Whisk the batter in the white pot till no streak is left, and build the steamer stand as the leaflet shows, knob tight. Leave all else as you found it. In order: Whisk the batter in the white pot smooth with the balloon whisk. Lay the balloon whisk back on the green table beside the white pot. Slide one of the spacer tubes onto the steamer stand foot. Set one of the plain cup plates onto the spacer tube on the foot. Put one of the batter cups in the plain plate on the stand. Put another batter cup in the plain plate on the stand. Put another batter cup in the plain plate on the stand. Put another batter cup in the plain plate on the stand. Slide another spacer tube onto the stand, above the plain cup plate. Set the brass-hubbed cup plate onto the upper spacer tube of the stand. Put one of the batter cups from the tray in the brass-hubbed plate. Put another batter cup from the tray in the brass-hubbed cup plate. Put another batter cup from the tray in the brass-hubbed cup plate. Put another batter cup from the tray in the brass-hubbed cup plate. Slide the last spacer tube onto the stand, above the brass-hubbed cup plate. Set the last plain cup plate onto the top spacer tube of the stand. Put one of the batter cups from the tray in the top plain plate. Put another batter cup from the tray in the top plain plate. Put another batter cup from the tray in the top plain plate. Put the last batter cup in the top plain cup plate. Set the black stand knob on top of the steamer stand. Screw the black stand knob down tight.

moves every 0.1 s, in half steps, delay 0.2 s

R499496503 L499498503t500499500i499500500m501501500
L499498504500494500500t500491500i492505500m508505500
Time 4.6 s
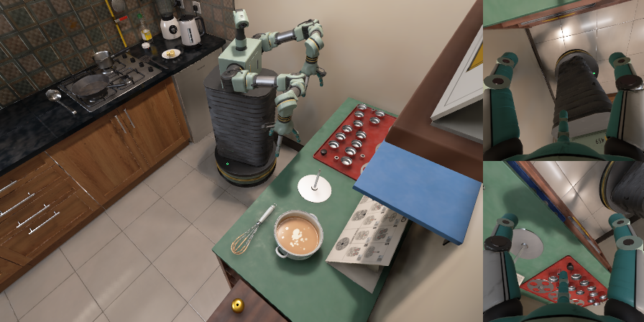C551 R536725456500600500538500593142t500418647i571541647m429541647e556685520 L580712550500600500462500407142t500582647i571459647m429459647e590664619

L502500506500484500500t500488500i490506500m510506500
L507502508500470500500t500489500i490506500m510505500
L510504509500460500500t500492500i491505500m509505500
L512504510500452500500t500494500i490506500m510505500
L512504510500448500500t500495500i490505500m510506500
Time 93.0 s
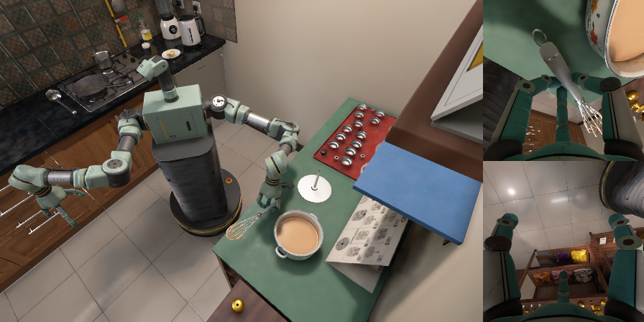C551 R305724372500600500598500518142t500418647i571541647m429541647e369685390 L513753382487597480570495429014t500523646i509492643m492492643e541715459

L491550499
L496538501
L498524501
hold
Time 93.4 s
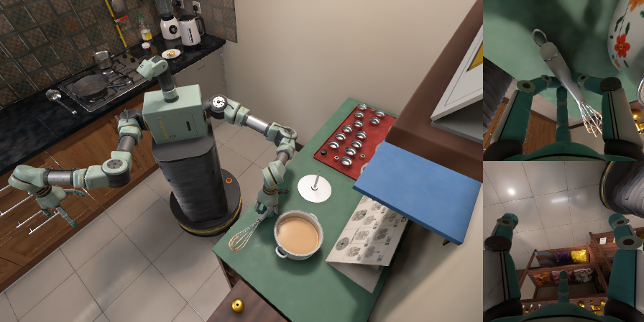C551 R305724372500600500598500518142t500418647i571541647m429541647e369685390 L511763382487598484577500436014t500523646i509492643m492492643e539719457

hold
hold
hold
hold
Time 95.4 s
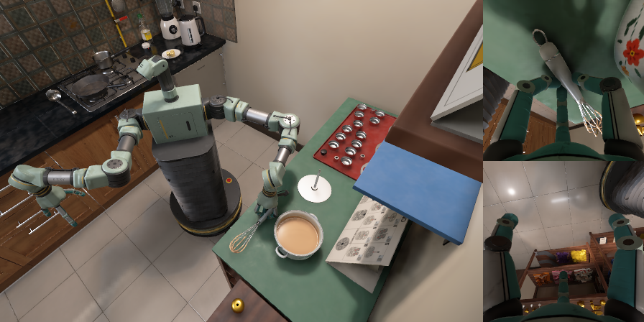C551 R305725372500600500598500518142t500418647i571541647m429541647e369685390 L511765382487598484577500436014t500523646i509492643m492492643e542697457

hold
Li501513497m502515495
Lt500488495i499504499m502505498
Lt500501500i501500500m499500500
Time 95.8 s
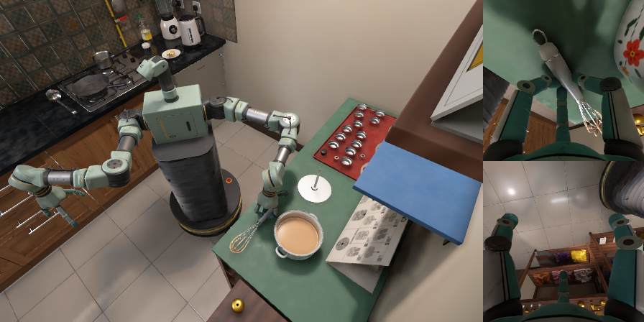C551 R305724372500600500598500518142t500418647i571541647m429541647e369685390 L511765382487598484577500436014t500523646i509492643m492492643e542697457

Lt500502500i502500500m498500500
Lt500503500i503500500m497499500
Lt500503500i504499500m496498500
Lt500508500i513494502m489495502
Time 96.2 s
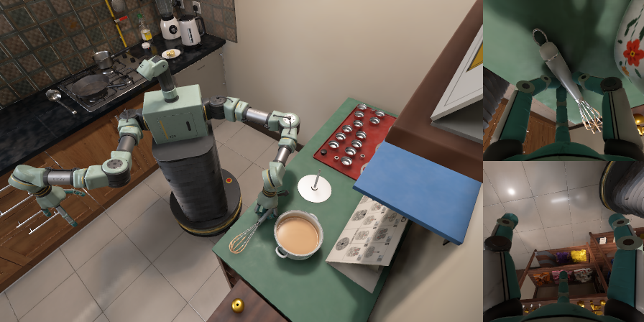C551 R305724372500600500598500518142t500418647i571541647m429541647e369685390 L511765382487598484577500436018t500525646i509491643m491491643e542697457

Li514494503m487495503
Lt500503501i512495503m488496503
Lt500499501m492497502
Li504499501
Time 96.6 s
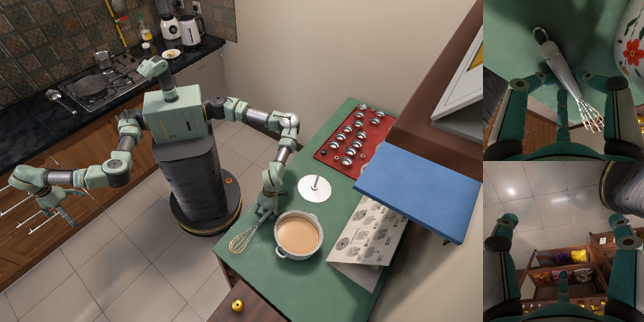C551 R305724372500600500598500518142t500418647i571541647m429541647e369685390 L511765382487598484577500436038t500532646i521486645m480487645e542697457

L499484503
L498462501m498500501
L498434501
L498410501t500499500i499500500m500501500
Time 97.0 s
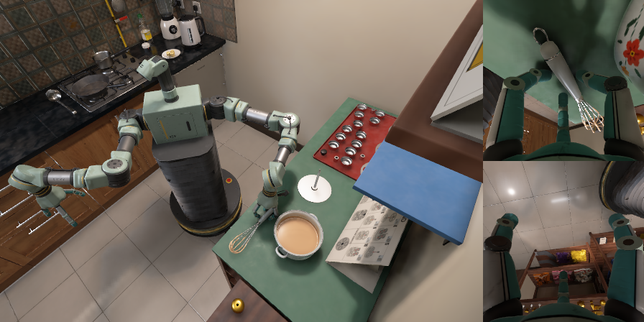C551 R305724372500600500598500518142t500418647i571541647m429541647e369685390 L511765382487598484577500436044t500531647i526485646m474485646e542697458

L495402510501508497500t500498499i498501499m502501499
L489404521502520495500t500492498i491505497m510505497
L481418535503532490500t500496500i497502500m503502500
L475434543502542489500t500495498i494504498m506503498
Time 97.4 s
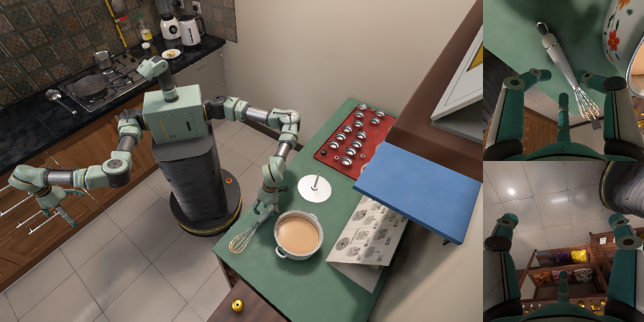C551 R305724372500600500598500518142t500418647i571541647m429541647e369685390 L511753382487598484576500435042t500529646i525485646m474485646e542691458

L471448549503548486500t500489496i486508494m514508494
L470456551503550486500t500498500i498501500m502501500
L469460554505552485500t500496500i496502499m505503499
L469462554506552487500t500507503i509495504m491495504
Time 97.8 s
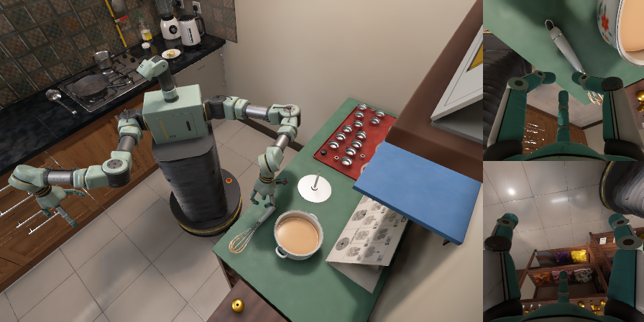C551 R305724372500600500598500518142t500418647i571541647m429541647e369685390 L507743388490599487561496421018t500519643i514492642m486492643e542685460

L467462557506552487500t500506502e496464506
L467462557509552488500i507496503e492462503
L467462557509552488500
L467462557509552490500
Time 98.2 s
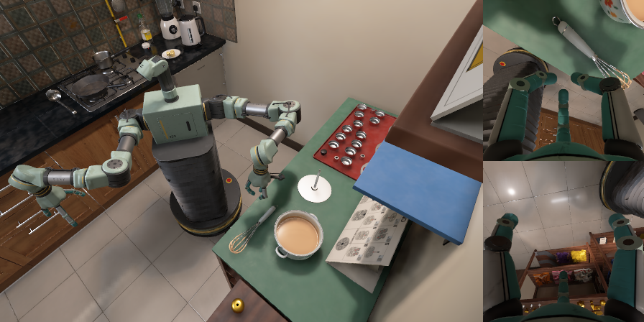C551 R305724372500600500598500518142t500418647i571541647m429541647e369685390 L503738396494600492538495407032t500525646i520488646m479488646e542680462

L469464554507548491500
L471468549508544493500
L478476538506534494500
hold
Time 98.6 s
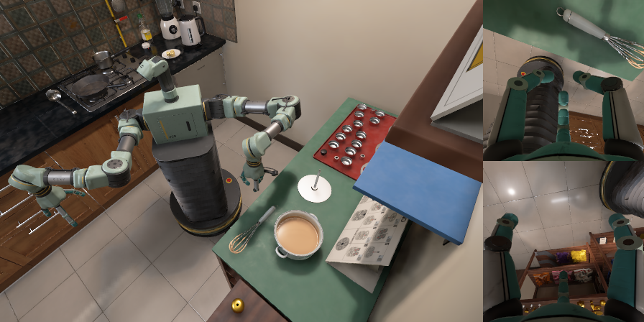C551 R305724372500600500598500518142t500418647i571541647m429541647e369685390 L499733404498600497512498401035t500526647i522487647m478487646e541676463

hold
hold
hold
hold
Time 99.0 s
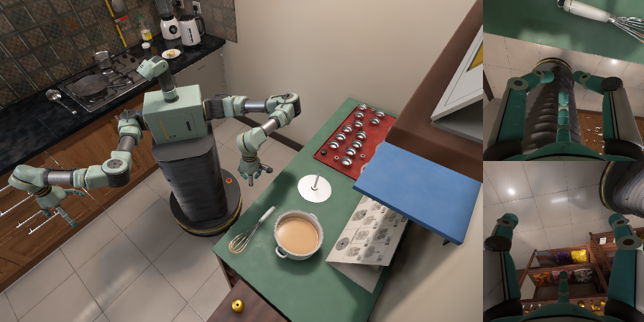C551 R305724372500600500598500518142t500418647i571541647m429541647e369685390 L497731408500600500500500400035t500526647i522487647m478487646e541674463

B499502500
B498508500
B496517500
B494526500
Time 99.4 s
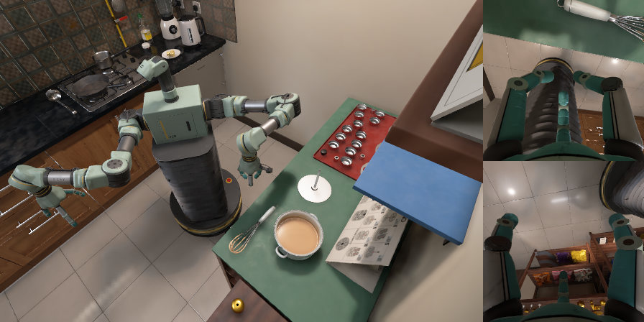C551 R305725372500600500598500518142t500418647i571541647m429541647e370685390 L497731408500600500500500400035t500526647i522487647m478487646e542674463

B491534500
B489542500
B487549500
B486555500
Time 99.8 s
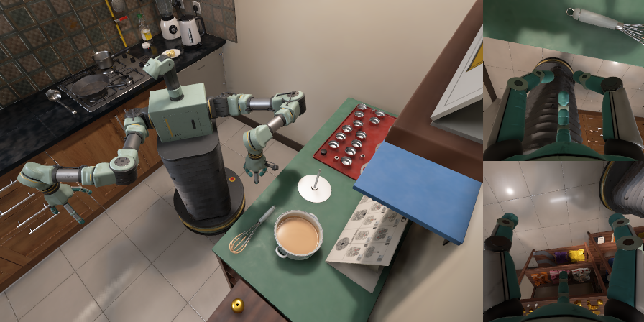C551 R315725376500600500598500518142t500418647i571541647m429541647e382684396 L507731412500600500500500400035t500526647i522487647m478487646e554674469

B484561500
B483566500
B482569500
B481572501
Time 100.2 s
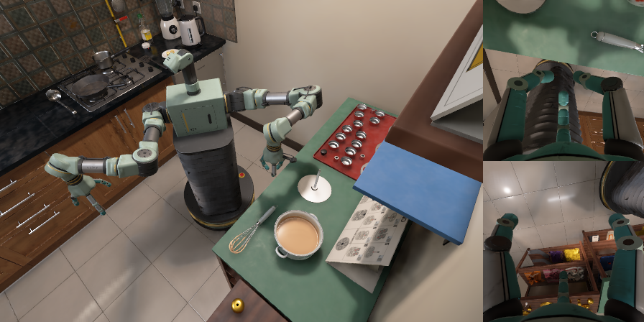C551 R336725386500600500598500518142t500418647i571541647m429541647e404685406 L528730422500600500500500400035t500526647i522487647m478487646e576674479

B481574501
B481575500
B481574500
B481572500
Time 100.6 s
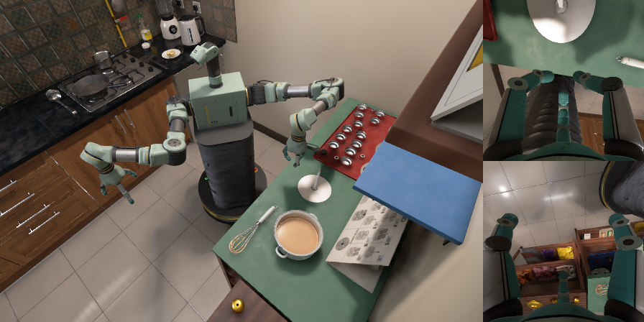C551 R364724399500600500598500518142t500418647i571541647m429541647e432685418 L556731435500600500500500400035t500526647i522487647m478487646e603674492

B482569500
B483566500
B484561500
B485556500
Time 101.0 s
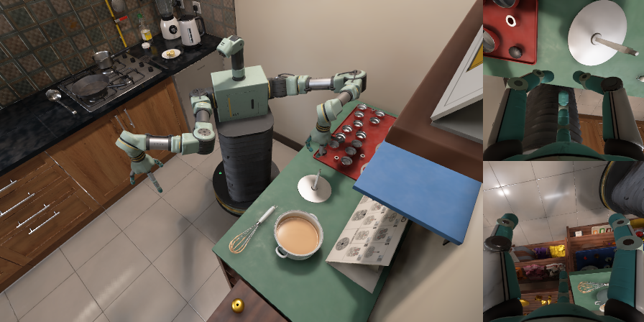C551 R391724411500600500598500518142t500418647i571541647m429541647e458685431 L583731447500600500500500400035t500526647i522487647m478487646e630674504

B487549500
B489542500
B491534500
B493527500
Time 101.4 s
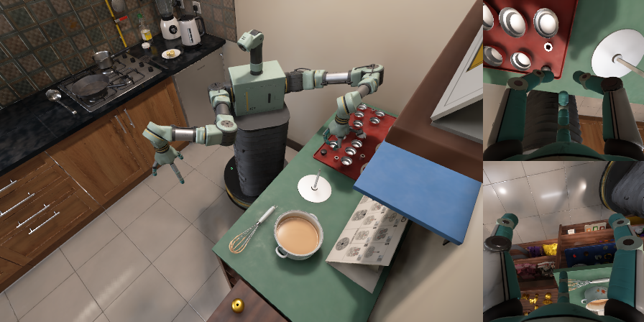C551 R412724421500600500598500518142t500418647i571541647m429541647e477685440 L604731457500600500500500400035t500526647i522487647m478487646e649674513

B495518501
B498509500
hold
hold
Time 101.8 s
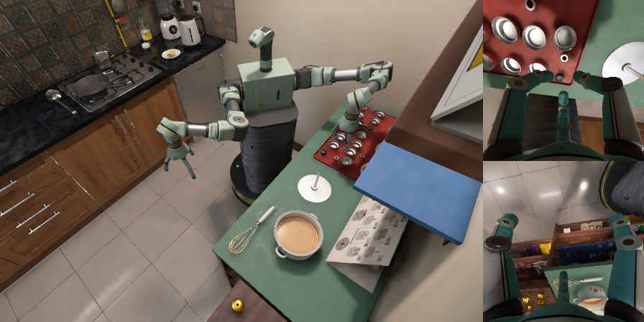C551 R421724425500600500598500518142t500418647i571541647m429541647e485685443 L613731462500600500500500400035t500526647i522487647m478487646e656674516

hold
hold
hold
hold
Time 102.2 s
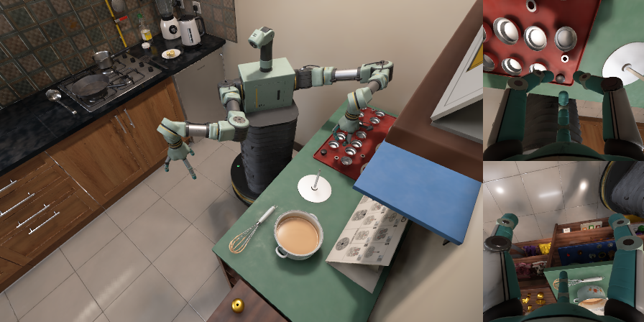C551 R420725425500600500598500518142t500418647i571541647m429541647e485685443 L612731461500600500500500400035t500526647i522487647m478487646e657674516

hold
hold
L496518501
L496540499500502500500
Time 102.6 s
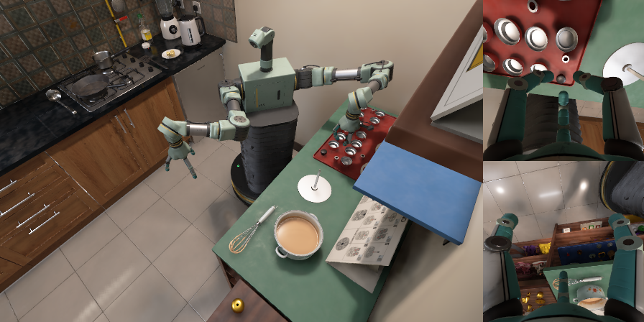C551 R421724425500600500598500518142t500418647i571541647m429541647e485685443 L613731461500600500500500400035t500526647i522487647m478487646e657674516

L496568499500504500500
L497588497
L494600496500506500500
L494606496
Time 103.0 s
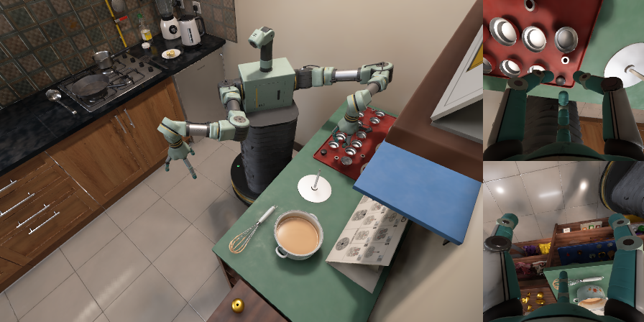C551 R421724425500600500598500518142t500418647i571541647m429541647e485685443 L612737461500600500499500400035t500526647i522487647m478487646e657678515

L495604498500506500500
L496600499
L498582501
L499562503
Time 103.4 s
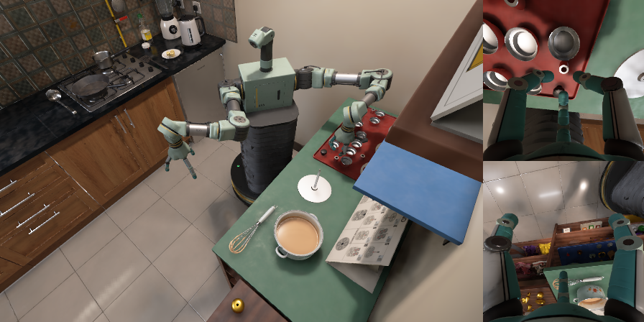C551 R421724425500600500598500518142t500418647i571541647m429541647e485685443 L612752460500600500497500400035t500526647i522487647m478487646e658686512

L499536503
hold
hold
L498500501t500496500i496502500m503502500
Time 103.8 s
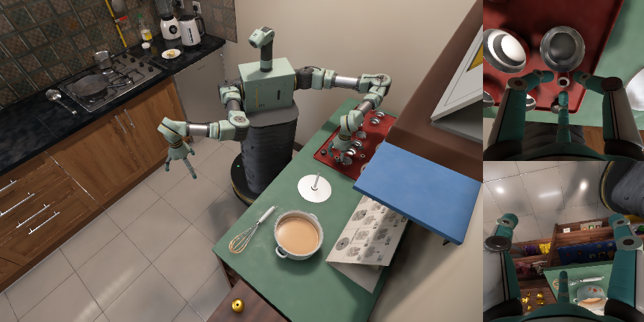C551 R421724425500600500598500518142t500418647i571541647m429541647e485685443 L612762460500600500496500400035t500526647i522487647m478487646e658690511

Lt500489500i491506500m509505500
Lt500494498i492504497m507504497
Lt500498500i498501500m502501500
Lt500499500i498501500m501501500
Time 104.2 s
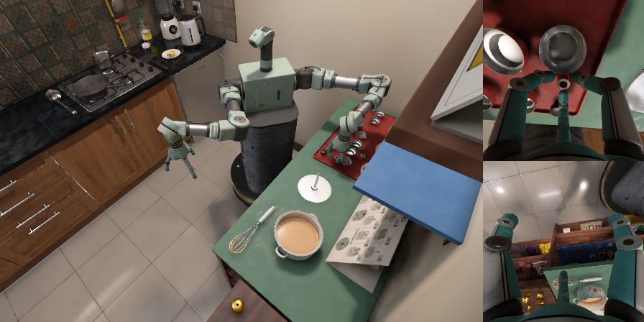C551 R421724425500600500598500518142t500418647i571541647m429541647e485685443 L611763460500600500496500400023t500519647i517490647m482490647e658690511

Lt500489496i488507494m512507495
Lt500481491i477513486m523513487
Lt500479488i474515481m526515482
L499494503t500481490i476514484m523513484
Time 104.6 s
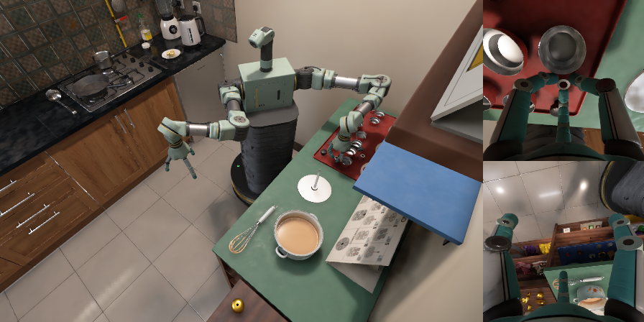C551 R421724425500600500598500518142t500418647i571541647m429541647e485685443 L611763460500600500496500400017t500516646i514492646m485492646e658690511

L499476503t500483490i478513485m522512485
L498454501t500484491i479512486m521511486
L494424496t500484492i479512487m521511487
L488404490m520511487
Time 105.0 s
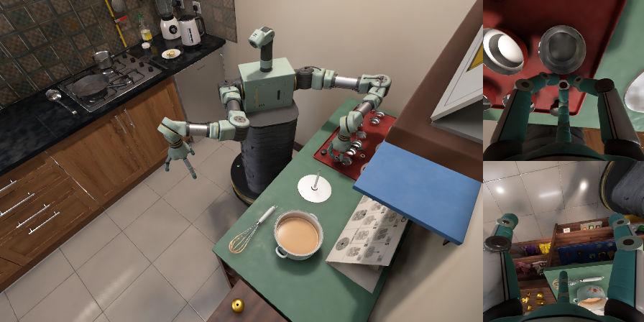C551 R421724425500600500598500518142t500418647i571541647m429541647e485685443 L611762460500600500496500400015t500515645i514492645m486492645e658689512

L472394470500502500500t500485492e471438468
L454392449500504500500i480511487
L436396430500506500500m519510488
L426400419500508500500
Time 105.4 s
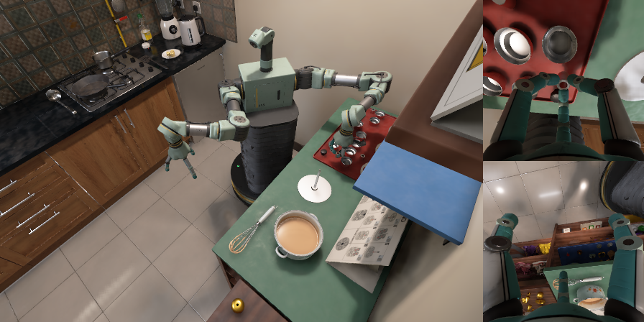C551 R421724425500600500598500518142t500418647i571541647m429541647e485685443 L610749458500600500496500400016t500516645i514492645m486492645e655681509

L419406412500508500500
L418410409500508500500
L415416406
L413422402499506498500
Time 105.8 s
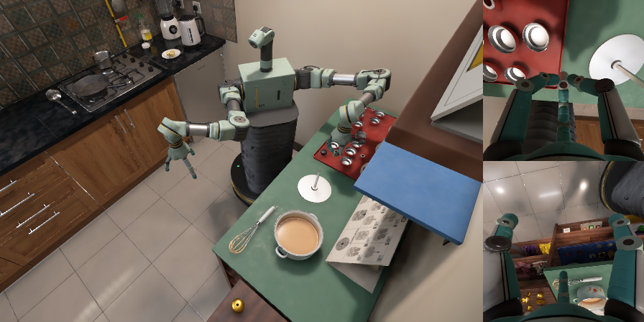C551 R420725425500600500598500518142t500418647i571541647m429541647e485685443 L599734445500600500492500400016t500516645i514492645m486492645e644672497

L411430401500506500500
L410438399497508499500i481511488
L415450407498508501500
L426460420
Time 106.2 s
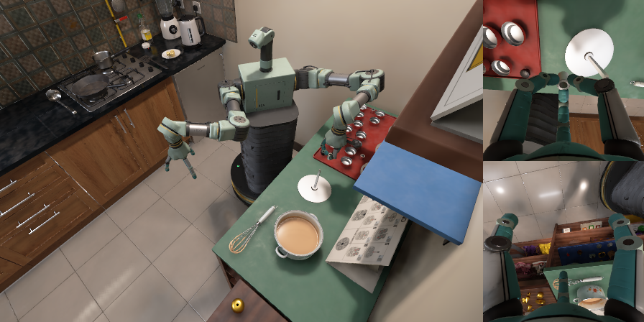C551 R420725425500600500598500518142t500418647i571541647m429541647e485685443 L587723430500600501489501401016t500516645i514492645m486492645e628665484

L450474446
hold
hold
hold
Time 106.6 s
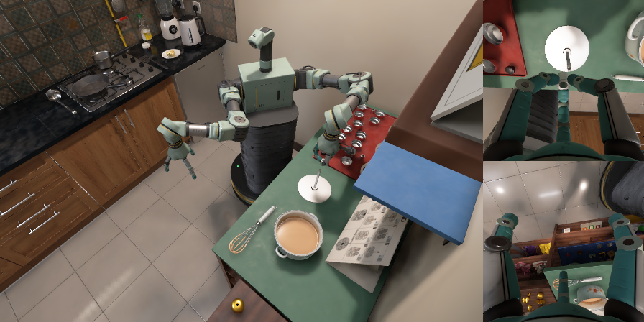C551 R420725425500600500598500518142t500418647i571541647m429541647e485685443 L576718418500600501486501401016t500516645i514492645m486492645e615663477

hold
hold
hold
hold
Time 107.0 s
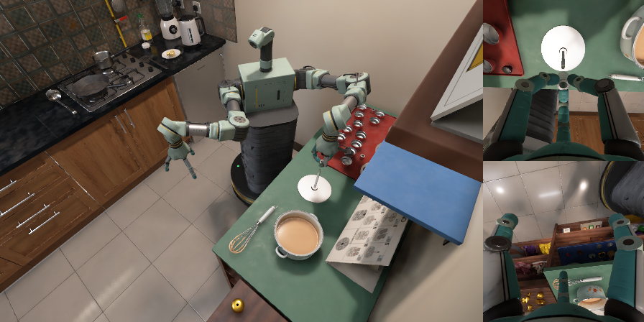C551 R420725425500600500598500518142t500418647i571541647m429541647e485685443 L575717417500600500486500401016t500516645i514492645m486492645e614663477

L501498504
L504498505
hold
hold
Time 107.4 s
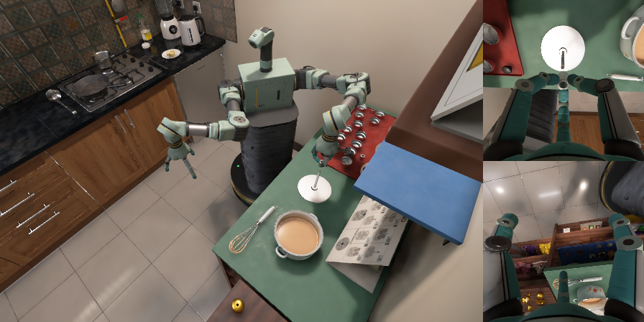C551 R420725425500600500598500518142t500418647i571541647m429541647e485685443 L575717417500600500486500401016t500516645i514492645m486492645e614663477

hold
hold
L501508502
L501520502
